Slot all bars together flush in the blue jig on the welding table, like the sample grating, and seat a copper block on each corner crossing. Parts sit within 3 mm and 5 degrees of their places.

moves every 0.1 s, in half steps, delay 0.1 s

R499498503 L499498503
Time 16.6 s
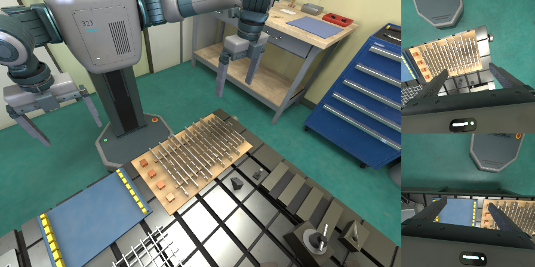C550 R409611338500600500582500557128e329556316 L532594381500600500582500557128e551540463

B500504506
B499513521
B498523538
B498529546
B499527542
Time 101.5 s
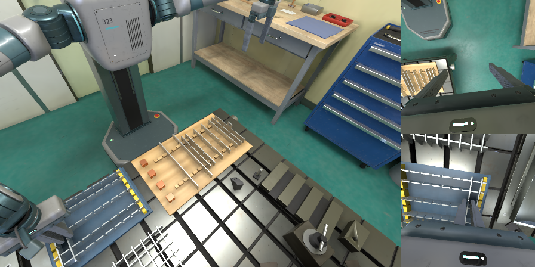C550 R409653277500600500425500434012e335578321 L566594465500600500573500568128e555553545

R530448528
R555462545
R580478567
R600488580
R611494591e579498480
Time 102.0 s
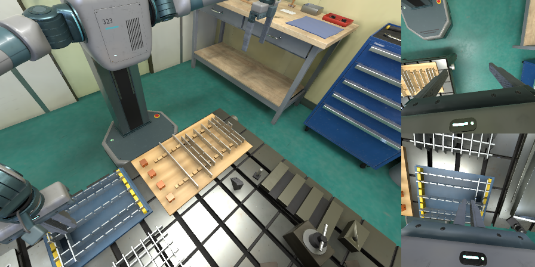C550 R418645284500600500425500434012e341577319 L566594465500600500573500568128e555553545

R615498595
R618498596
R616500597
R618498596
R618498596
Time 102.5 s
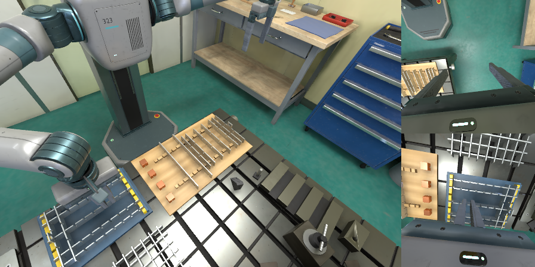C550 R440644302500600500425500434012e358577316 L566594465500600500573500568128e555552545

R618498596
R616498597
R616498597e623502506
R616498597
R618498596
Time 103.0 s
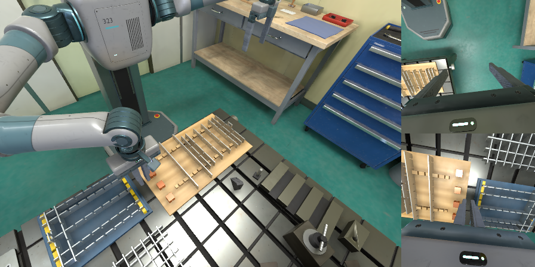C550 R464644321500600500425500434012e381578316 L566594465500600500573500568128e555552545

R616498597
R618498596
R618498596
R615498595
R612500592
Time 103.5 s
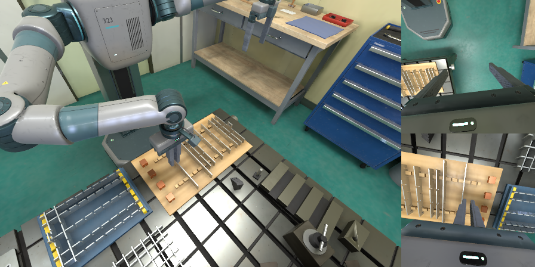C550 R485644337499600500425500434012e402579320 L566594465500600500573500568128e555552545

R599506583
R581514569
R554524546
R529534526
R511540510
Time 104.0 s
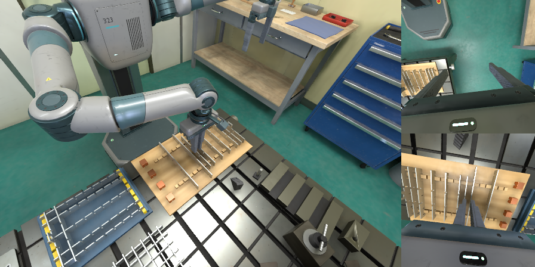C550 R504647353499600500425500434012e423581329 L566594465500600500573500568128e555552545

R503540503
R500532500
R498522501
hold
hold
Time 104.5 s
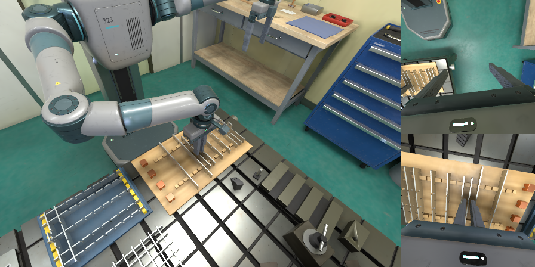C550 R505654354500600500425500434012e423584330 L566594465500600500573500568128e555552545

hold
hold
hold
hold
R496498500
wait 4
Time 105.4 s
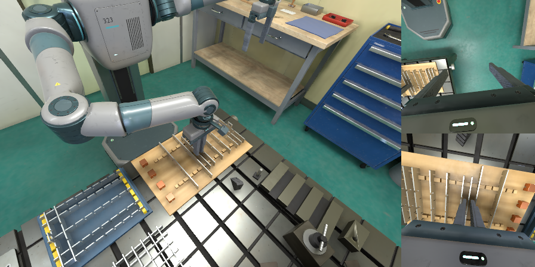C550 R505654354500600500425500434012e423585330 L566594465500600500573500568128e555552545

R497504499
R497510499
R497518499
R496524502
R496524502
R498522501
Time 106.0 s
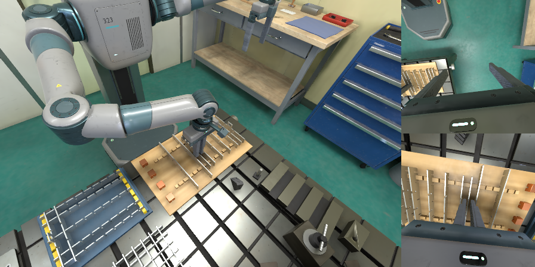C550 R505658354500600500425500434012e423587330 L566594465500600500573500568128e555552545

hold
R498506501
hold
R498498501500500500487
hold
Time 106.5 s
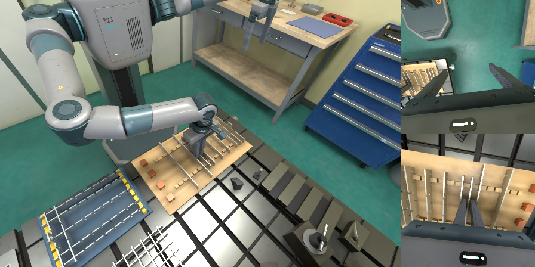C550 R505660354500600500425500434011e423588330 L566594465500600500573500568128e555552545

hold
hold
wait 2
R497488499
R496474500
R496454500
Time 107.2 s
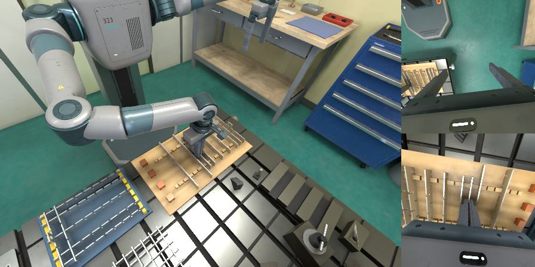C550 R505659354500600500425500434002e423588330 L566594465500600500573500568128e555552545

R496438500
R485436491
R468444477
R440460455
R413476434e415482457
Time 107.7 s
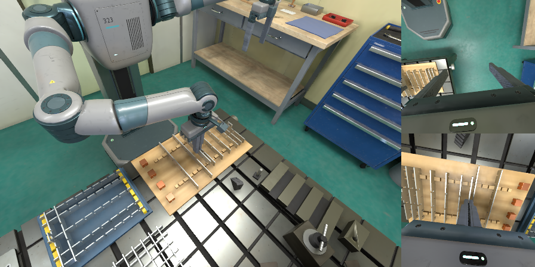C550 R501648351500600500425500434002e419582327 L566594465500600500573500568128e555552545

R392486417
R382492408
R377496406
R374498405
R374498405
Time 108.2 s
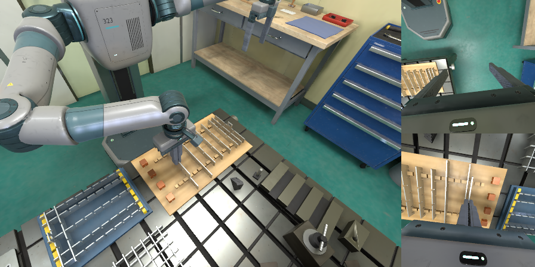C550 R480647334500600500425500434002e395580318 L566594465500600500573500568128e555552545

R373498403
R373498403
R373498402
R373498403e380492497
R373498403e384488501
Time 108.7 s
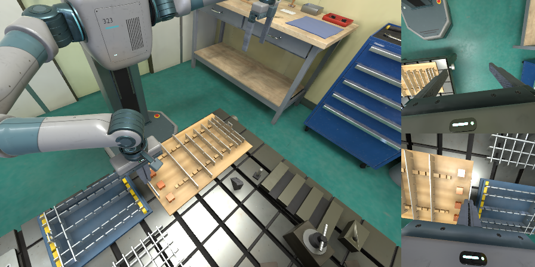C550 R455647315500600500425500434002e370579315 L566594465500600500573500568128e555552545

R375498403
R373498403
R375496403
R374496405
R379500407
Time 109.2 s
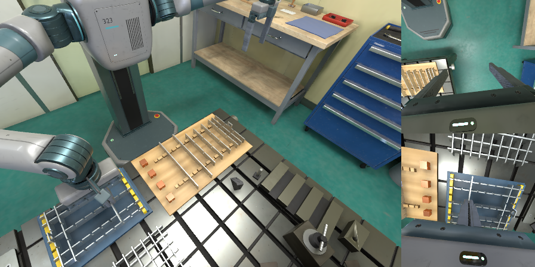C550 R431647296500600500425500434002e349578317 L566594465500600500573500568128e555552545

R387502415
R408510432
R433516449
R460518470
R480514485
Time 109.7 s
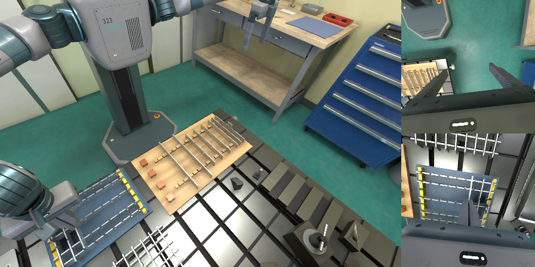C550 R415649283500600500425500434002e339578320 L566594465500600500573500568128e555552545

R492508497
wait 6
R501498502
hold
hold
R501504502
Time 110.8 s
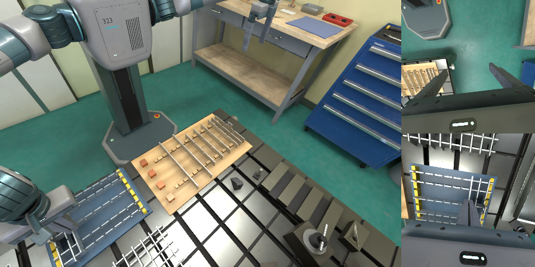C550 R414651282500600500425500434002e338579320 L566594465500600500573500568128e555552545

R501510502
R498520501
R498524501e506506499
R498524501e506506499
R499522503e505500498
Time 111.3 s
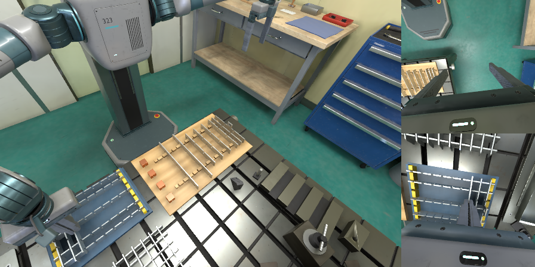C550 R414654282500600500425500434002e338580320 L566594465500600500573500568128e555552545

R499520503e505502498
R500520500e506510499
R500516500e506510499
R498518501500500500510e506508499
R498514501
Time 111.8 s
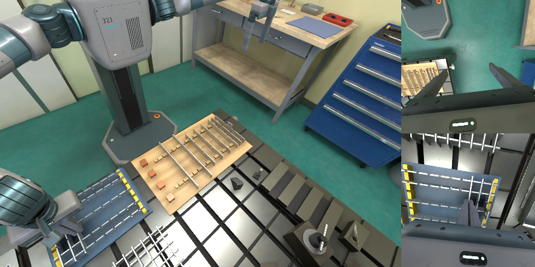C550 R414659282500600500425500434011e339581320 L566594465500600500573500568128e555552545

hold
hold
hold
hold
R499488503
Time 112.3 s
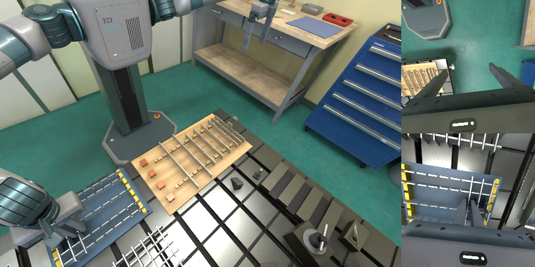C550 R414660282500600500425500434012e339581320 L566594465500600500573500568128e555552545

R499478503
R501462502
R505454506
R522454519
R542460536
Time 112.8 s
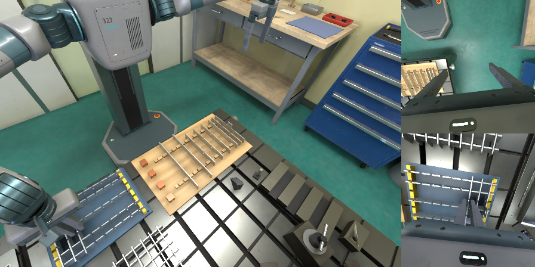C550 R414655282500600500425500434012e338579320 L566594465500600500573500568128e555552545

R569474557
R587484573
R603492583
R608496590
R612498592e594504484
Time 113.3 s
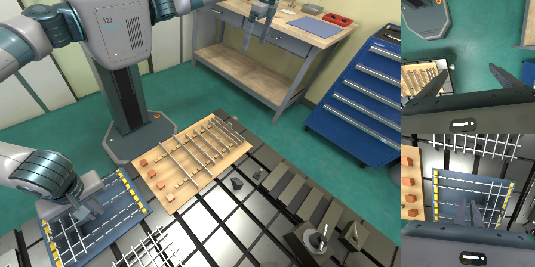C550 R431651296500600500425500434012e349579317 L566594465500600500573500568128e555552545

R612498594
R615498595
R615498595
R614498593
R612498594
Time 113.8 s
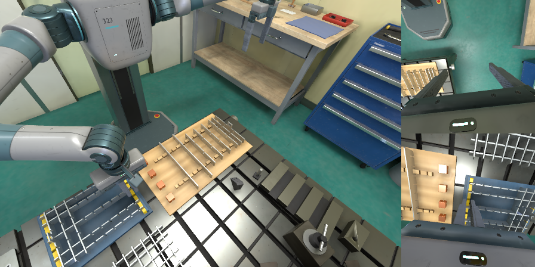C550 R454651313499600500425499434012e369581315 L566594465500600500573500568128e555552545

R612498594
R612498594e622502513
R614498593
R614498593
R612498594
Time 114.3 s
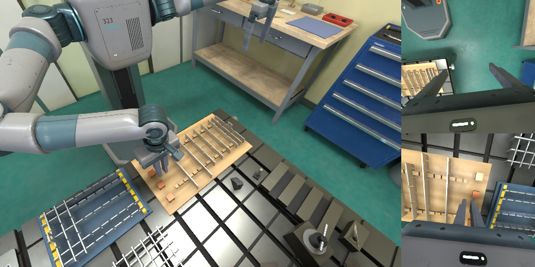C550 R476651331499600500425499434012e393581318 L566594465500600500573500568128e555552545

R612498594
R613498592
R612498592
R605500587
R595504580
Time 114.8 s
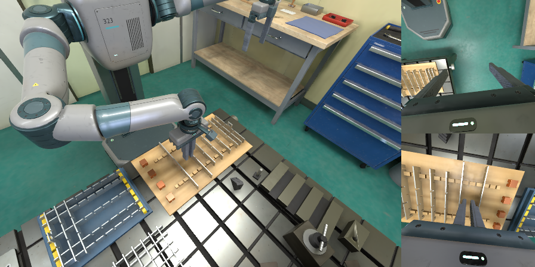C550 R497651347499600500425499434012e413582324 L566594465500600500573500568128e555552545

R574512561
R550518543
R528518523
R512514512
hold
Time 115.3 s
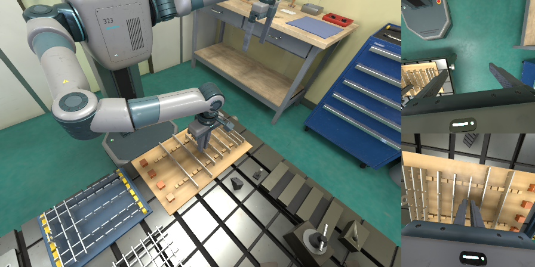C550 R509654357499600500425499434012e428584333 L566594465500600500573500568128e555552545

R499504503
R498500501499500498500
hold
hold
hold
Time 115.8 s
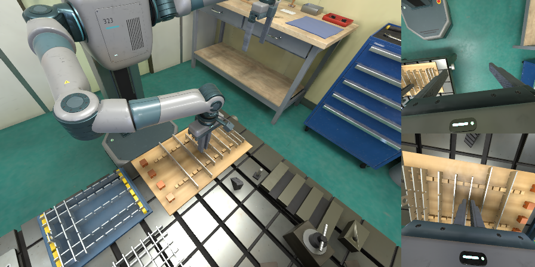C550 R509654358500600500425500434012e428585333 L566594465500600500573500568128e555552545

hold
hold
R496498500
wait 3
R497502499
R497508499502502499500
R497518499
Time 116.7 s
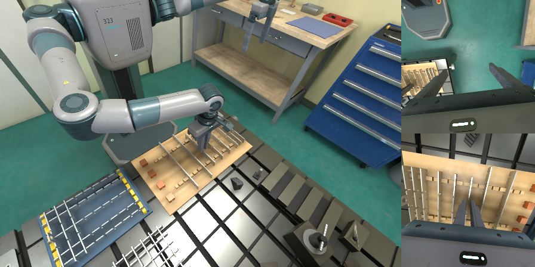C550 R509655358500600500425500434012e428585333 L566594465500600500573500568128e555552545

R497524499
R497524499
R497520499
hold
hold
